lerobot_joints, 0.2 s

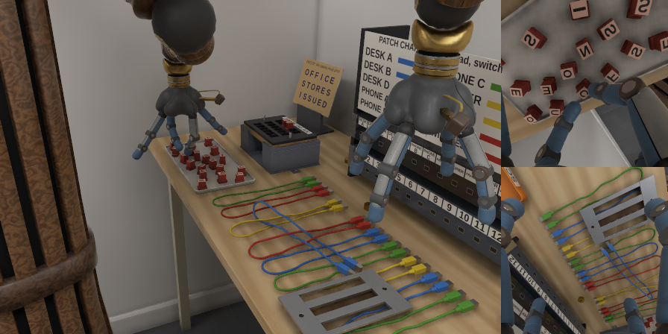R joints 100 91 -122 133 68 -66 -53, 359 -498 216, 0 0 -100, 0 100 0, 195, tips 0 -110 179, 109 0 179, 0 109 179, -109 0 179. L joints -75 60 129 121 -43 -79 25, 420 223 52, 0 0 -100, -6 -100 0, 22, tips 0 21 179, 143 0 160, 0 -21 179, -144 0 159. Torso joints 517. Camera -273 -792 550, 62 66 -42, 73 -69 0
{"right_j1.pos": 100.1, "right_j2.pos": 91.2, "right_j3.pos": -121.9, "right_j4.pos": 132.6, "right_j5.pos": 67.9, "right_j6.pos": -66.2, "right_j7.pos": -53.0, "right_grip.pos": 100, "right_thumb_x.pos": 0.0, "right_thumb_y.pos": -109.6, "right_thumb_z.pos": 178.9, "right_index_x.pos": 109.4, "right_index_y.pos": 0.0, "right_index_z.pos": 179.0, "right_middle_x.pos": 0.0, "right_middle_y.pos": 109.4, "right_middle_z.pos": 179.0, "right_ring_x.pos": -109.4, "right_ring_y.pos": 0.0, "right_ring_z.pos": 179.0, "left_j1.pos": -75.4, "left_j2.pos": 59.6, "left_j3.pos": 128.8, "left_j4.pos": 121.4, "left_j5.pos": -43.2, "left_j6.pos": -78.6, "left_j7.pos": 24.8, "left_grip.pos": 11, "left_thumb_x.pos": 0.0, "left_thumb_y.pos": 20.5, "left_thumb_z.pos": 178.9, "left_index_x.pos": 143.0, "left_index_y.pos": 0.0, "left_index_z.pos": 160.3, "left_middle_x.pos": -0.1, "left_middle_y.pos": -20.8, "left_middle_z.pos": 178.7, "left_ring_x.pos": -144.0, "left_ring_y.pos": 0.0, "left_ring_z.pos": 159.5, "t1.pos": 517.0}

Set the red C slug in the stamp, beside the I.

{"right_j1.pos": 100.0, "right_j2.pos": 91.2, "right_j3.pos": -121.9, "right_j4.pos": 132.6, "right_j5.pos": 67.9, "right_j6.pos": -66.3, "right_j7.pos": -53.1, "right_grip.pos": 100, "right_thumb_x.pos": 0.0, "right_thumb_y.pos": -109.6, "right_thumb_z.pos": 178.9, "right_index_x.pos": 109.4, "right_index_y.pos": 0.0, "right_index_z.pos": 179.0, "right_middle_x.pos": 0.0, "right_middle_y.pos": 109.4, "right_middle_z.pos": 179.0, "right_ring_x.pos": -109.4, "right_ring_y.pos": 0.0, "right_ring_z.pos": 179.0, "left_j1.pos": -75.3, "left_j2.pos": 59.1, "left_j3.pos": 129.6, "left_j4.pos": 120.0, "left_j5.pos": -42.4, "left_j6.pos": -77.5, "left_j7.pos": 25.2, "left_grip.pos": 11, "left_thumb_x.pos": 0.0, "left_thumb_y.pos": 21.1, "left_thumb_z.pos": 178.8, "left_index_x.pos": 147.1, "left_index_y.pos": 0.0, "left_index_z.pos": 156.2, "left_middle_x.pos": -0.1, "left_middle_y.pos": -20.9, "left_middle_z.pos": 178.7, "left_ring_x.pos": -146.6, "left_ring_y.pos": 0.0, "left_ring_z.pos": 156.9, "t1.pos": 517.0}
